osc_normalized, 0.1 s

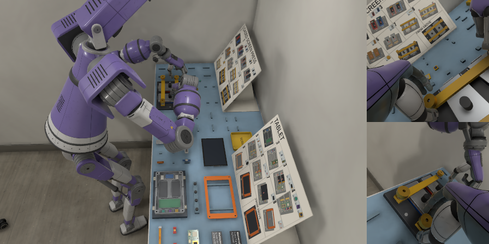R 396 -3 53, 0 0 -100, 14 99 0, 37, tips 15 21 124, 24 72 125, 6 73 125, -10 40 66. L 487 166 55, 0 1 -100, -84 55 1, 37, tips 15 -21 124, 24 -72 125, 7 -73 125, -10 -40 66. Base. Camera -151 -986 1112, 34 58 -74, 86 -51 0

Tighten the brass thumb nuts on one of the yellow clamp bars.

[-0.002, -0.010, 0.003, -0.004, -0.006, 0.000, 0.28, 0.000, 0.015, 0.000, -0.005, -0.019, 0.000, 0.000, -0.019, 0.000, 0.000, 0.000, 0.000, -0.011, 0.006, 0.000, 0.000, 0.000, 0.000, 0.28, 0.000, -0.019, 0.000, 0.000, 0.023, 0.005, 0.000, 0.016, 0.002, 0.000, 0.000, 0.000, 0.000, 0.000, 0.000]
